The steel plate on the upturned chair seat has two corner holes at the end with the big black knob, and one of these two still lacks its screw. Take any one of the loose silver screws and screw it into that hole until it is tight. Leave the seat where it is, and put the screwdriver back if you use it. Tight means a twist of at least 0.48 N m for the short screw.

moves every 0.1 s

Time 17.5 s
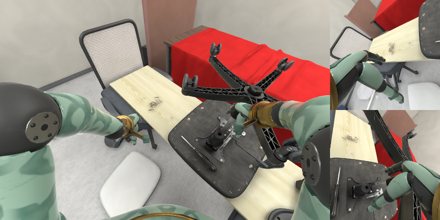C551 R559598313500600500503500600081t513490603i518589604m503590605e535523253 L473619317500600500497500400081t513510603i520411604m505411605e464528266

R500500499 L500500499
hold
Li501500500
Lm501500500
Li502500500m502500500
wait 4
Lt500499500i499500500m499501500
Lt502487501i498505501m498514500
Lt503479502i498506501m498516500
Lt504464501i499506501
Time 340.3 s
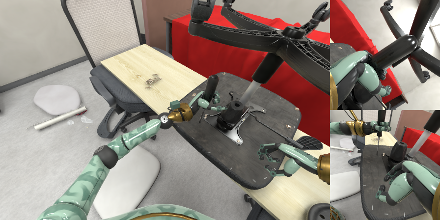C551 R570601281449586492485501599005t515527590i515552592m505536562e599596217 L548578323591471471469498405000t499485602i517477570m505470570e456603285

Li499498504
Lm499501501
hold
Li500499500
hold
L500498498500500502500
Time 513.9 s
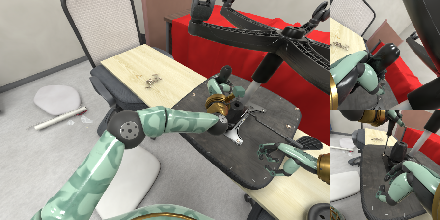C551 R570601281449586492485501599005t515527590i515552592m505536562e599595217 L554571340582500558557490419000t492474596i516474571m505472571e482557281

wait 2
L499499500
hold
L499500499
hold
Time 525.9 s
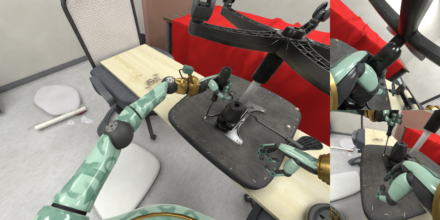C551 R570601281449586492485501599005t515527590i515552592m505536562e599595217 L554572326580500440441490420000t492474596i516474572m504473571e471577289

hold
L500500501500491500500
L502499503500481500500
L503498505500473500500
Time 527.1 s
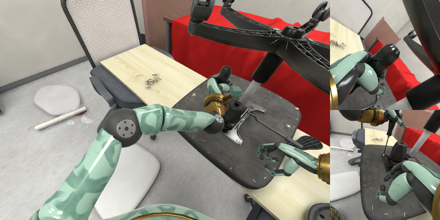C551 R570601281449586492485501599005t515527590i515552592m505536562e599595217 L555571340585499553553491416000t492474596i516474572m504473571e481556282

L498500500499494500500
hold
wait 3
L499500499
L499500500
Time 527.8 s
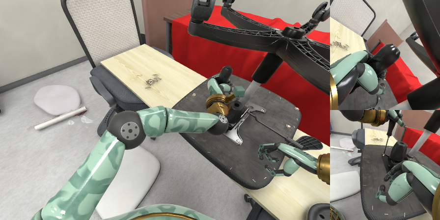C551 R570601281449586492485501599005t515527590i515552592m505536562e599595217 L554571340582500558557490419000t492474596i516474572m504473571e482557281

hold
L499500499
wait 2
Li500499494m500500491
Lm500501491
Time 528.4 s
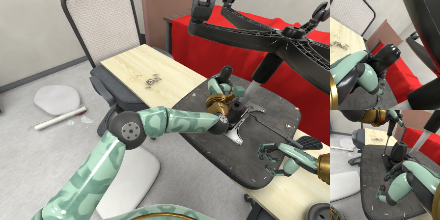C551 R570601281449586492485501599005t515527590i515552592m505536562e599595217 L555571341582500558557490419000t492474596i516474571m504473570e483557281

Li500499494m500501490
Li500499494m500501489
Li500499493m500500489
Li499500492m501499490
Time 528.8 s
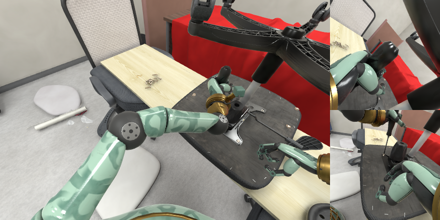C551 R570601281449586492485501599005t515527590i515552592m505536562e599595217 L555571341582500558557490419000t492474596i516472565m504475560e483557281

Li499500492
Lt500499500i499499492
Lm500498495
hold
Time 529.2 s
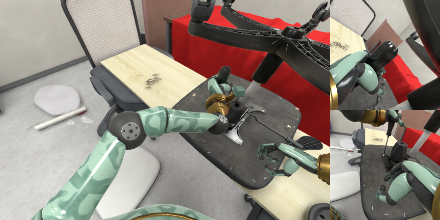C551 R570601281449586492485501599005t515527590i515552592m505536562e599595217 L555571341582500558557490419000t492474596i515473563m505475558e483557281

hold
L500500497500507500500
L501500495500515500500
L501501492500523499500
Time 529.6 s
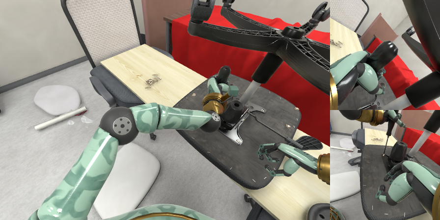C551 R570601281449586492485501599005t515527590i515552592m505536562e599595217 L556571339590500544544491411000t492474596i515473563m505475558e479556283

L502501490500530499500
L501501488499533500500
L500501488499533499500
L499501488500533499500
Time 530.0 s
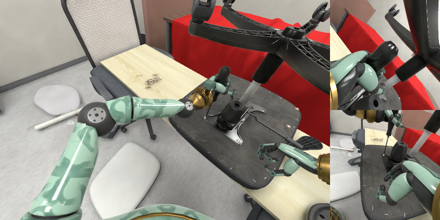C551 R570601281449586492485501599005t515527590i515552592m505536562e599595217 L557571333600500497497490401000t492474596i515473563m505475558e465559289

L498501488500533500500
L496501489500533500500
L493501492500531499500
L493501493499525499500
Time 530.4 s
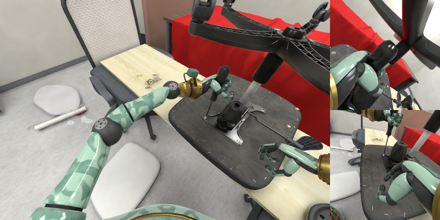C551 R571601281449586492485501599005t515527590i515552592m505536562e599595217 L556572328590502456456490411000t492474596i515473563m505475558e464576291

L495501492499519499500
L497501494500511498500
L498501497
L499501498499500499500
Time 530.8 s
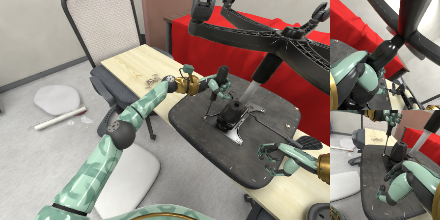C551 R570601281449586492485501599005t515527590i515552592m505536562e599595217 L554572326580501440441491420000t492474596i515473562m505475558e473576289

hold
L499501499
Li500502505m500501508
Li500501506m500499511
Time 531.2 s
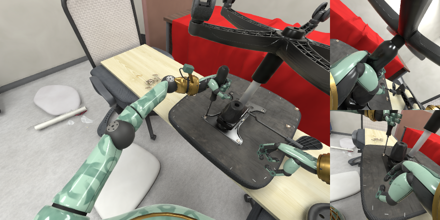C551 R570601281449586492485501599005t515527590i515552592m505536562e599595217 L554572326580502440441490420000t492474596i515474565m505476561e472576290

Li500501507m500496514
Li500500507m500497512
Li500501506m500501507
Li500500503m500501501
